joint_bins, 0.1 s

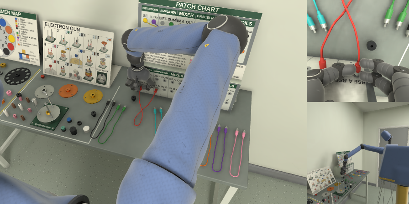R joints 102 13 -122 88 -57 1 72, 877 15 914, 22 2 -98, -7 100 0, 6, tips 0 -15 159, 15 12 160, -15 14 161. Torso joints 751. Base. Camera 24 -310 1843, 63 19 -75, 29 -96 0

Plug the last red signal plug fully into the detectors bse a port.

128 128 128 128 128 128 128 0 128 128 128 128 128 128 128 128 128 128 128 128 128
